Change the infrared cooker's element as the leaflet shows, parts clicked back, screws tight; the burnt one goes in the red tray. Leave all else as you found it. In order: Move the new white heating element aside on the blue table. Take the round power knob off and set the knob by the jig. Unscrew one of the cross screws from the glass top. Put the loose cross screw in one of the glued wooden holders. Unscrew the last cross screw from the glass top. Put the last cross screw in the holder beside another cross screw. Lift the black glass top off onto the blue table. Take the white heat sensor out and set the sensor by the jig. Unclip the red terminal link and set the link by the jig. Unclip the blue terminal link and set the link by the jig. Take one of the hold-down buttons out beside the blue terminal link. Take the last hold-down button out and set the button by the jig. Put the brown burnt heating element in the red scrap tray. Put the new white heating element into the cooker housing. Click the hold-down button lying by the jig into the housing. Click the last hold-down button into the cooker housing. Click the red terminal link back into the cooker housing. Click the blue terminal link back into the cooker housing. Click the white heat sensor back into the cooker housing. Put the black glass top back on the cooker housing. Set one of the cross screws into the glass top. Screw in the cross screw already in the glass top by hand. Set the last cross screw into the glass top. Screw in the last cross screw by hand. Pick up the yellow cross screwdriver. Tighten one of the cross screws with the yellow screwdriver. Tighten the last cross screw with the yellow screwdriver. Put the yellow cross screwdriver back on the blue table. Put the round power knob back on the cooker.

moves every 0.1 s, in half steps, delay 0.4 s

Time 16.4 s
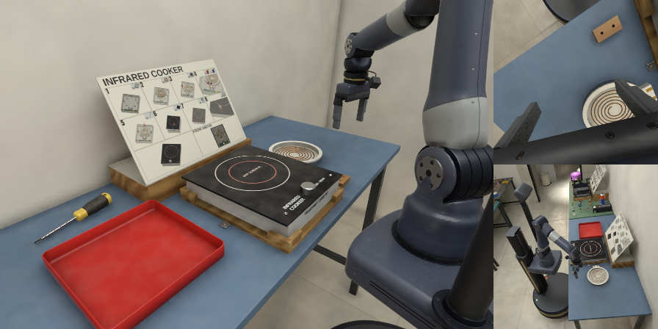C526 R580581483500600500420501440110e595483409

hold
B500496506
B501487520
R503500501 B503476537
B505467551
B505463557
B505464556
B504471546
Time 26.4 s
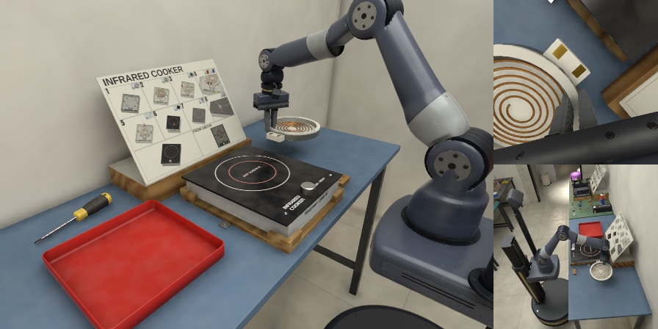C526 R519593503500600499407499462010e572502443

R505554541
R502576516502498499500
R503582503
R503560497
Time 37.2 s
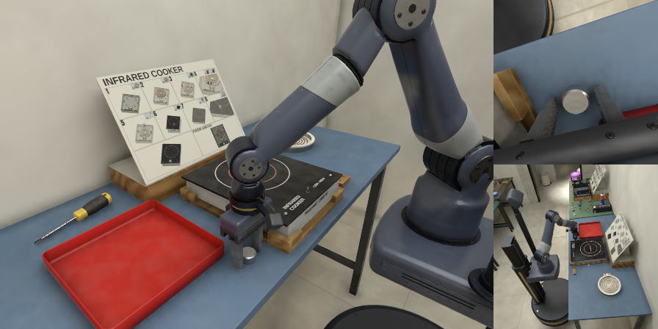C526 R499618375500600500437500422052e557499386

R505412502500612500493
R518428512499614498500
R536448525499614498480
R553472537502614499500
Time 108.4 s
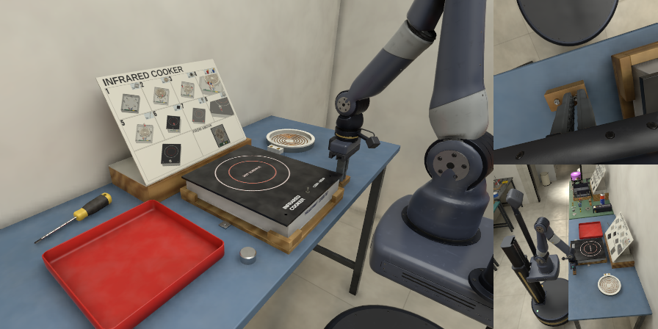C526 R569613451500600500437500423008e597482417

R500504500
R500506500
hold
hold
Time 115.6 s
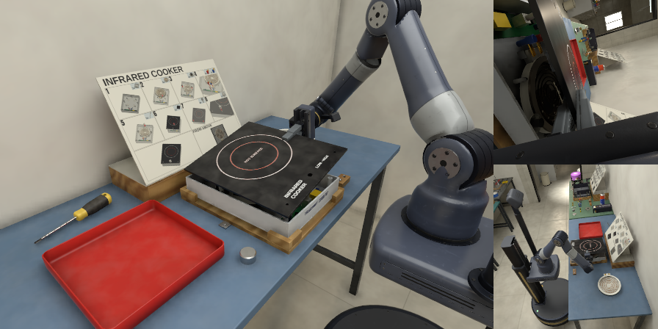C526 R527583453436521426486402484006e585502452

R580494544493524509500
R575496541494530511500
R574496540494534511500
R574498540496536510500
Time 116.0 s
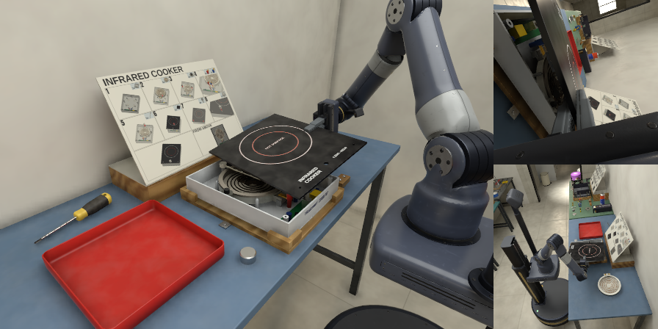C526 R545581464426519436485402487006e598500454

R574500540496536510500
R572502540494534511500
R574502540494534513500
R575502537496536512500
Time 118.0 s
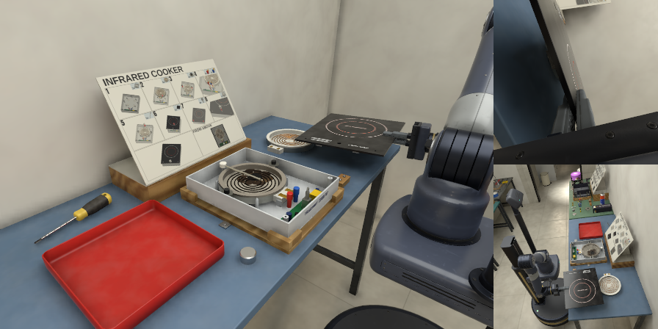C526 R614595490419505558496400503006e655507450

R500530496506500509500
R497516499
R497518499505500507520
R497512499504500505500
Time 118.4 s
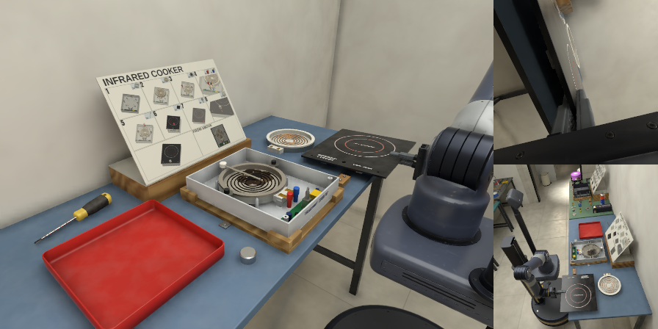C526 R619611484423505564496400503006e669523452

hold
hold
hold
hold
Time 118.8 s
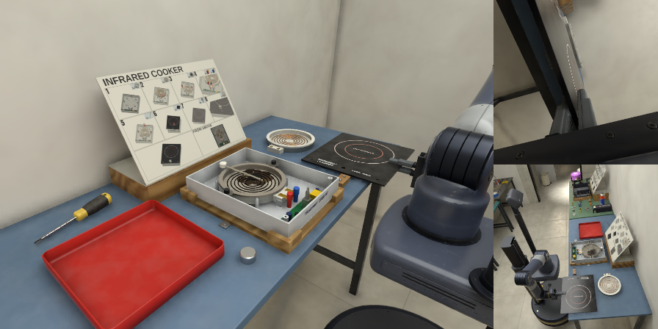C526 R619616484423501564500400501014e673531455

hold
hold
R498500501
hold
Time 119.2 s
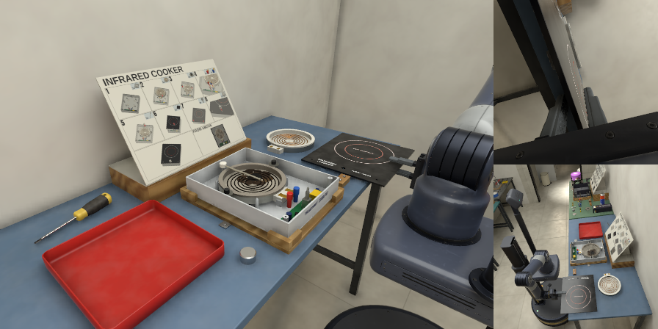C526 R619616484423500564500400500026e673533455

hold
hold
R529498476
R557494454
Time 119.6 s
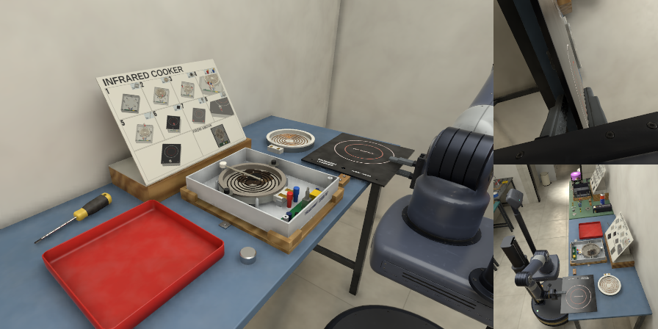C526 R619616484423500564500400500026e673533455

R553472455
R531444470
R512418487
R496404495
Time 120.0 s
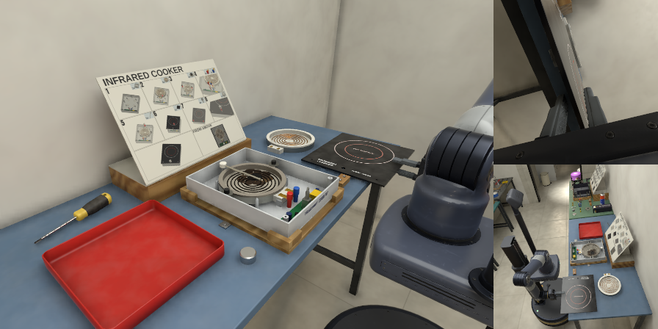C526 R624616480423500564500400500026e676533453

R475412497500496496500
R455428494503490490500
R430454491503484480500
R409478489503478471503
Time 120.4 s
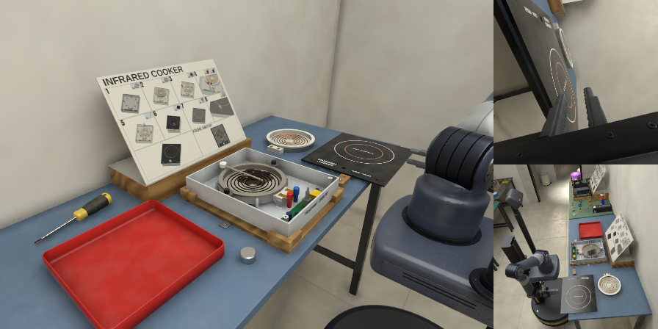C526 R630603475423500564500400500026e678521440

R397492485504476466500
R392498483506476465500
R388500482505474464500
R390502483503474464500
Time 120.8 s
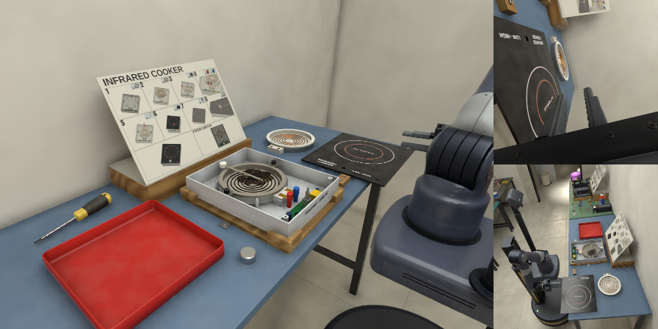C526 R618589473418509557488401499027e662502435

R390502483504474466500
R390502483504476466500
R392500483503476464500
R395500484503476464503
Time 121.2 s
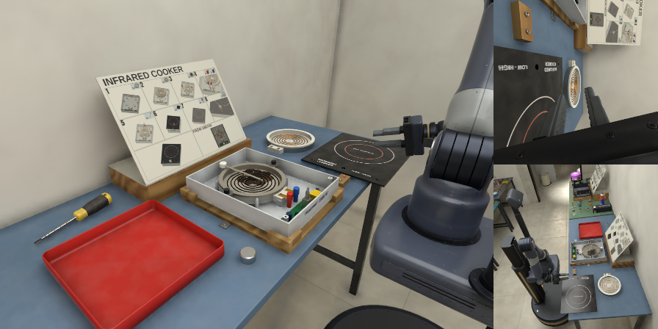C526 R594589470414530542463407491029e639490434

R395500484504474466500
R395500484504474466500
R395500486503474464500
R395500486503476464500
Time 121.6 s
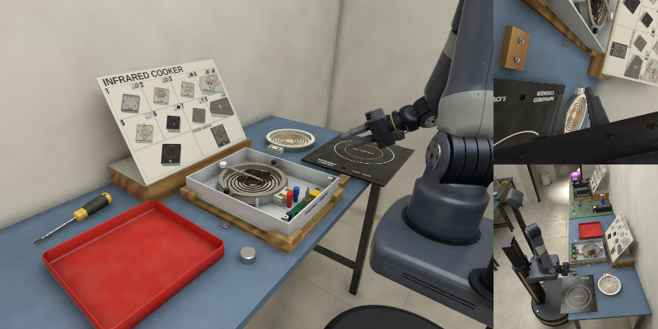C526 R570590467419552527443420480029e617482422

R396498488504476466500
R397498489504476466500
R397498489503476464500
R397498489503474464503
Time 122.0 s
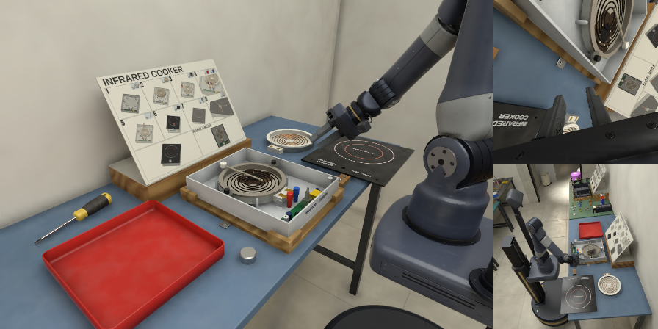C526 R547590463431572513429438466032e608480411

R399498489504474466500
R399498489504476466500
R400496488504476466500
R401496490504476466500
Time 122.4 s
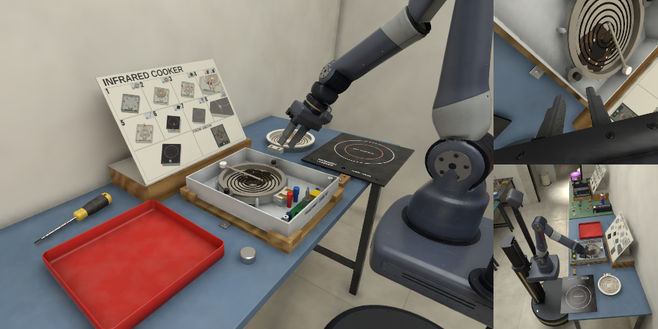C526 R524590461451587505423459451032e599481413

R401496490504474466500
R406500490503476469500
R422520492502480473500
R446538494502486482500
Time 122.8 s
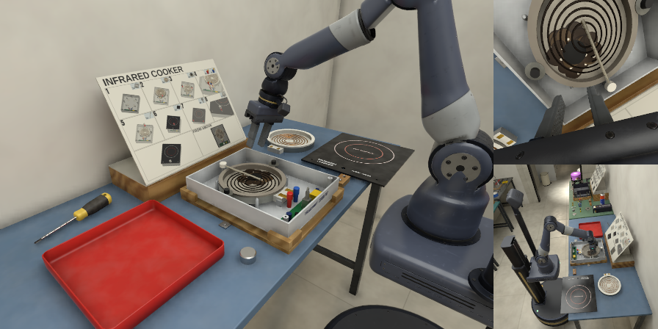C526 R502589459475597500426481436035e581487419

R473528498501494491500
hold
hold
hold
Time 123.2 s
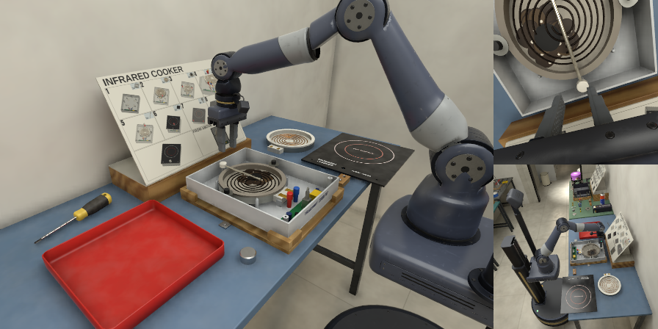C526 R483592457498600500435499424035e558502423

hold
hold
hold
R504496500
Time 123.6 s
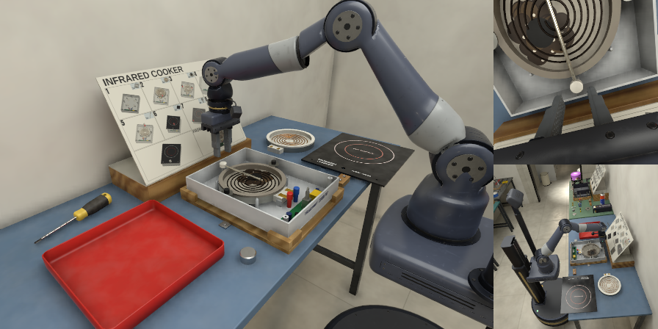C526 R481594457500600500436500423035e553506424

hold
R504498500
hold
hold
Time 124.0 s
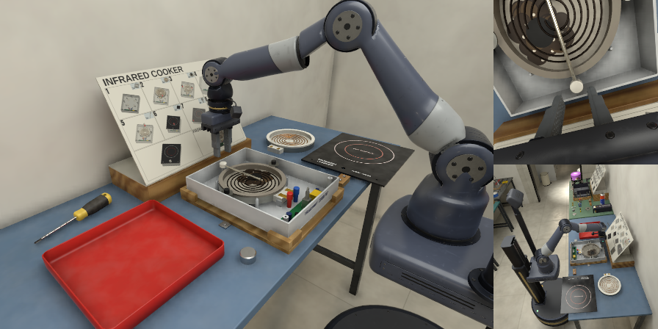C526 R481594457500600500436500423035e553506424

R503524497500498500500
R502546495500496500500
R500544496
R502526499
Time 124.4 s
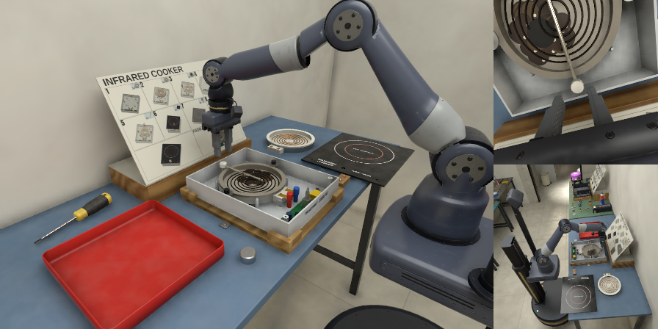C526 R481594457500600500436500423035e553506424

R504514499
R503508501
hold
R503500501
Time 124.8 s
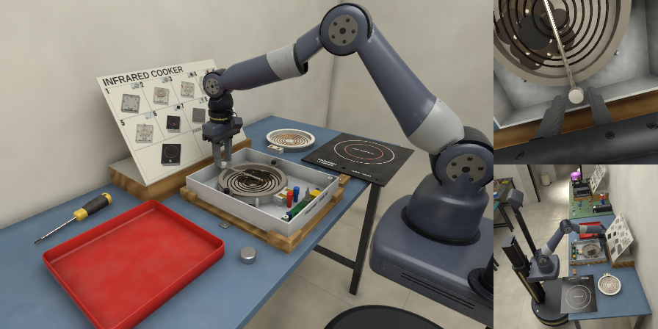C526 R481602456501600500437500422035e551508425

R502498499501500502465
hold
hold
hold
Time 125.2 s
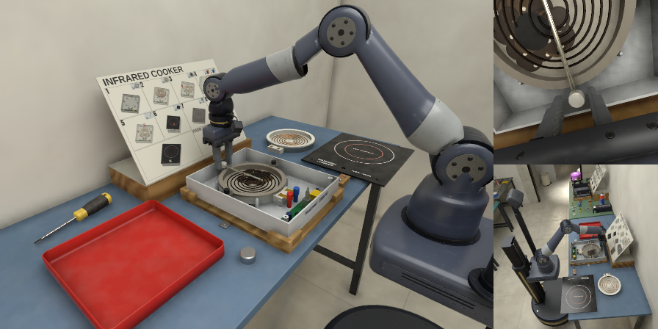C526 R481604456500600500437500422035e551509425

R504498500
R504494500
R504490500
R504488500
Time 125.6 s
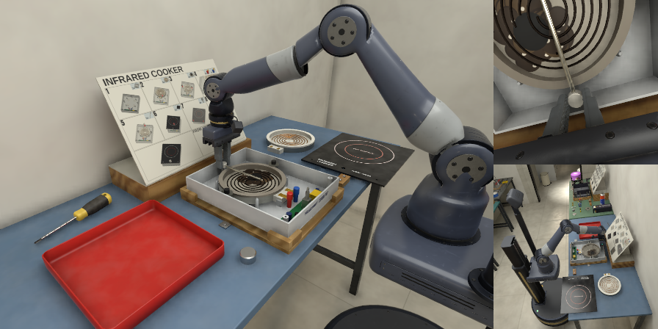C526 R481604456500600500437500422021e551509425

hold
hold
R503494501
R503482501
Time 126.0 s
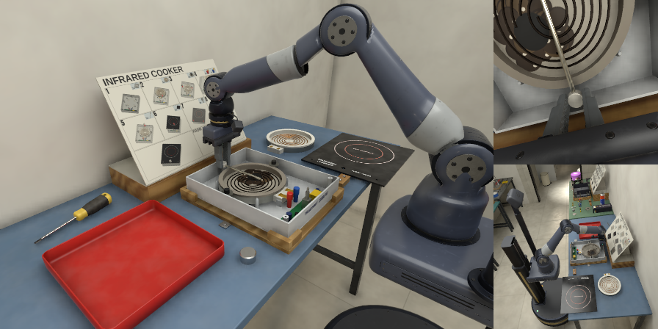C526 R481603456500600500437500422021e551509425

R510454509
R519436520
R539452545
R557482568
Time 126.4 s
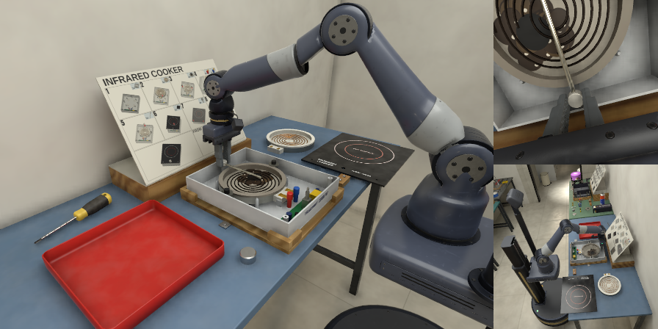C526 R481602456500600500437500422021e551508425

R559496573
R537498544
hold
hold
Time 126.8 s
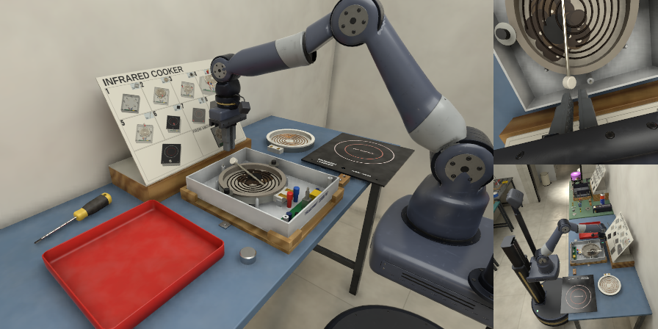C526 R487593463500600500437500422006e556504425

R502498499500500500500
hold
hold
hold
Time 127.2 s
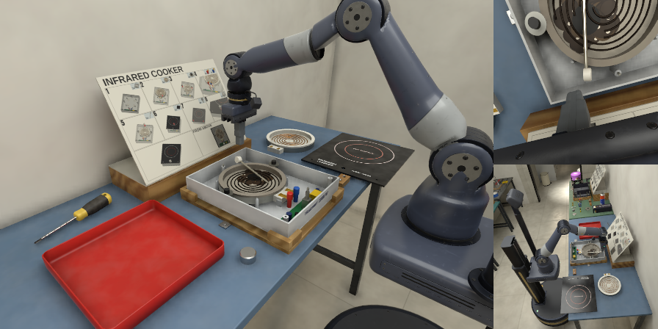C526 R493593471500600500437500422000e560503429

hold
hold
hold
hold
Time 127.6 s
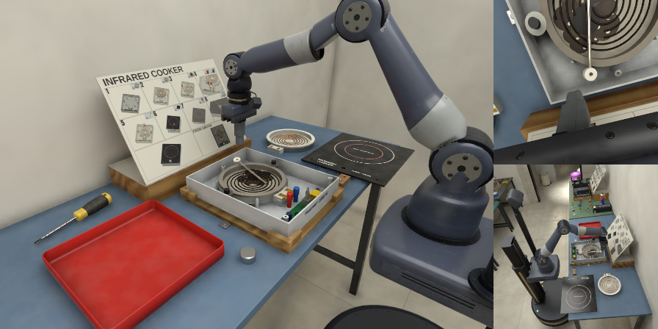C526 R493592471500600500437500422000e560503429

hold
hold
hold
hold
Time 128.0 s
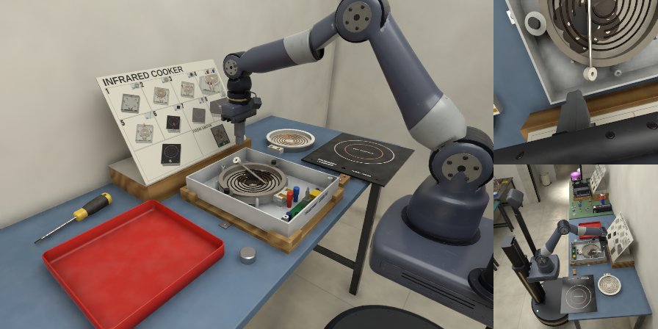C526 R493592471500600500437500422000e560503429

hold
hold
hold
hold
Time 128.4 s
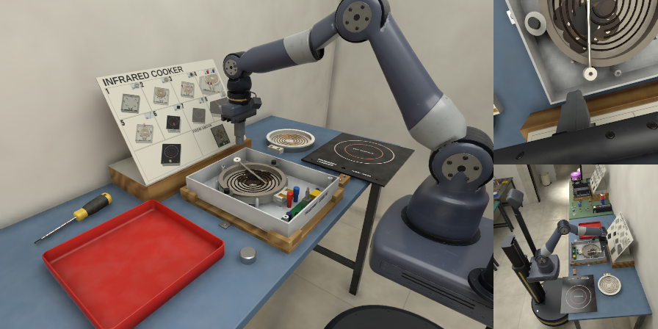C526 R493592471500600500437500422000e560503429

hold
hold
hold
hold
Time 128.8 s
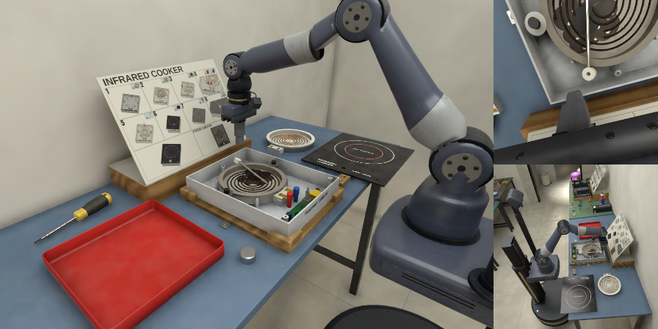C526 R493592471500600500437500422000e560503429

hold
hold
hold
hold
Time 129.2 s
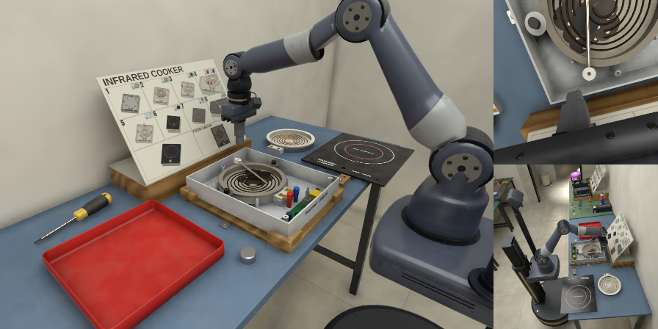C526 R493592471500600500437500422000e560503429

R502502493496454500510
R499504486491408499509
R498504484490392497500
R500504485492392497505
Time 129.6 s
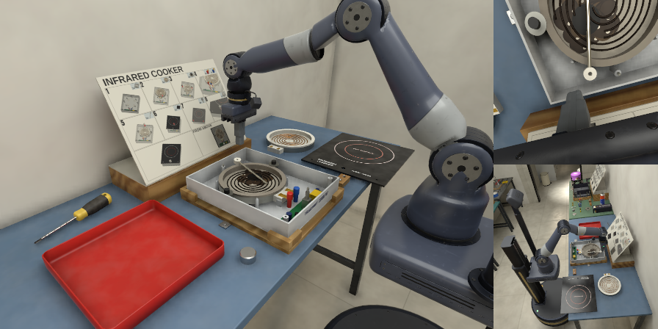C526 R493592471500600500437500422000e560503429

R503504486491392495500
R503504486493392492509
R501504487497392493500
R499504487499390492504
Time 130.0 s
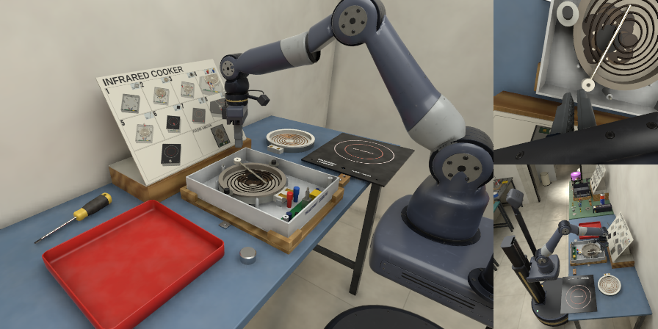C526 R493594468503600495497495400008e559504430

R500506489499390492500
R501506491501392491504
R499504492505392491500
R497502493506392493504
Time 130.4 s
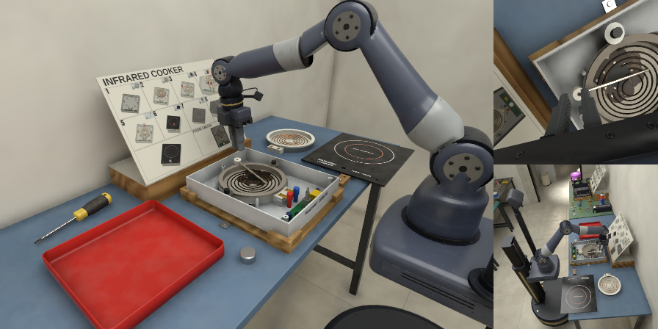C526 R493595465513599498571489430021e555507429

R497502493506392493500
R495502493509398494500
R497502493506436498500
hold
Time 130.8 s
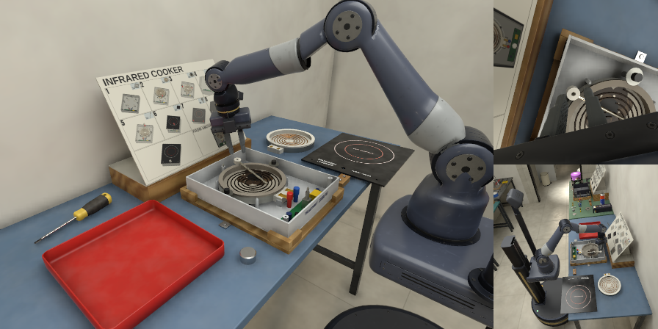C526 R492596463516598513598483504029e553507424

hold
hold
R501504504493498509500
R502512506486496519500
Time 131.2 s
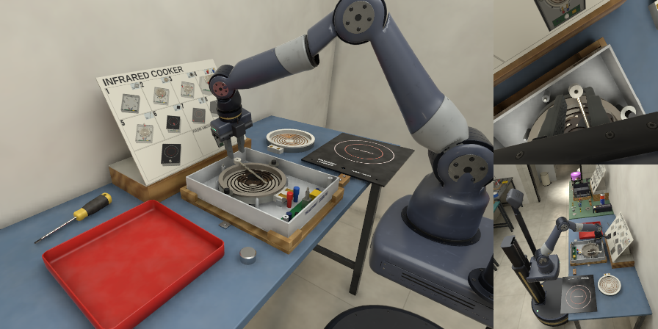C526 R491597462509597524579478557030e556502420

R506514509485498521500
R504514505486498519500
R501514504489498511500
R501514504
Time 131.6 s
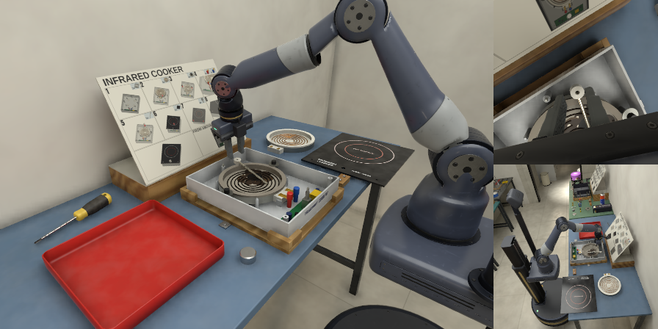C526 R490598462504598521579484559030e557502420

R501514502
R501510502
R503508501
R503508501
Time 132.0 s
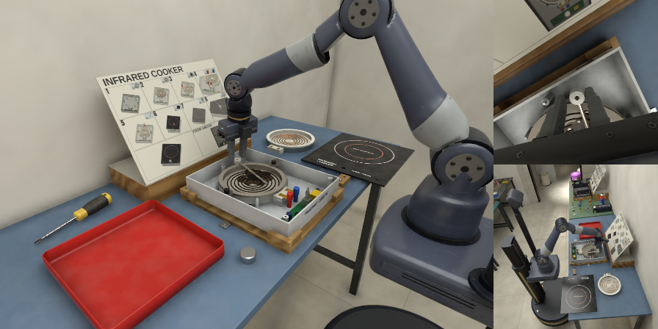C526 R491602464493599512579498561030e560500423

hold
R502500499
R502498499501500502470
hold
